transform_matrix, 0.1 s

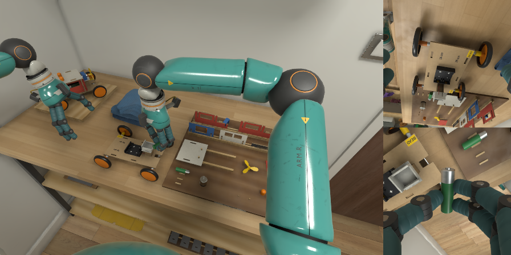R 458 4 159, 0 0 -100, -68 -73 0, 8, tips 0 -13 144, 12 14 146, -12 12 146. L 535 271 164, -3 -34 -94, 100 -8 0, 120, tips 0 69 145, 12 -68 147, -12 -67 147. Base. Camera 63 -92 621, 71 0 -71, 3 -100 3
right matrix: 0.732 -0.682 0.004 0.458 -0.682 -0.732 -0.002 0.004 0.005 -0.001 -1.000 0.159; gripper: 0.008; thumb: 0.000 -0.013 0.144; index: 0.012 0.014 0.146; middle: -0.012 0.012 0.146
left matrix: 0.073 0.997 -0.032 0.535 0.936 -0.079 -0.343 0.271 -0.345 -0.005 -0.939 0.164; gripper: 0.120; thumb: 0.000 0.069 0.145; index: 0.012 -0.068 0.147; middle: -0.012 -0.067 0.147
base: 0.000 0.000 0.000

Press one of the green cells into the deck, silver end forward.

right matrix: 0.883 -0.469 0.007 0.468 -0.469 -0.883 0.003 0.018 0.005 -0.006 -1.000 0.160; gripper: 0.000; thumb: 0.000 -0.005 0.141; index: 0.012 0.008 0.144; middle: -0.012 0.004 0.142
left matrix: 0.073 0.997 -0.032 0.535 0.936 -0.079 -0.344 0.271 -0.345 -0.005 -0.939 0.164; middle: -0.012 -0.068 0.147
